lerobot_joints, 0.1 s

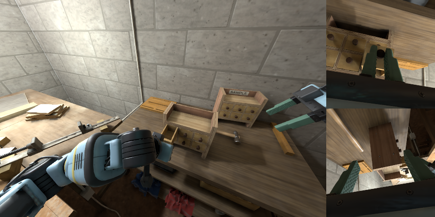R joints 131 80 -84 101 119 -83 -39, 475 -384 1094, 24 51 -82, -90 43 1, 80. L joints 87 18 -65 124 36 -99 59, 473 -6 956, 58 -27 -77, 42 91 -1, 14. Torso joints 405. Base. Head -1 35. Camera 202 -2 1328, 82 -2 -57, -2 -100 0
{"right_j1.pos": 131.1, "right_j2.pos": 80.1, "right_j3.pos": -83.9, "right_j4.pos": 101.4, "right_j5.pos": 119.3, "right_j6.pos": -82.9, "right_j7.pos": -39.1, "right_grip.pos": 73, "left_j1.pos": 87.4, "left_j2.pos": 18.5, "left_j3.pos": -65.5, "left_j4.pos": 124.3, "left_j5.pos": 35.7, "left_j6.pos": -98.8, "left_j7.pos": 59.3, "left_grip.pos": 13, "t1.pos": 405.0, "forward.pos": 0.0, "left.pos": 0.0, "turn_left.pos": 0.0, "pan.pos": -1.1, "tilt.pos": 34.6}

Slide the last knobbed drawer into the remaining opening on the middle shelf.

{"right_j1.pos": 131.1, "right_j2.pos": 80.1, "right_j3.pos": -83.9, "right_j4.pos": 101.5, "right_j5.pos": 119.3, "right_j6.pos": -82.9, "right_j7.pos": -39.1, "right_grip.pos": 73, "left_j1.pos": 87.9, "left_j2.pos": 17.9, "left_j3.pos": -64.7, "left_j4.pos": 123.0, "left_j5.pos": 37.3, "left_j6.pos": -99.0, "left_j7.pos": 58.7, "left_grip.pos": 0, "t1.pos": 405.0, "forward.pos": -0.2, "left.pos": 0.1, "turn_left.pos": 0.0, "pan.pos": -1.1, "tilt.pos": 34.6}
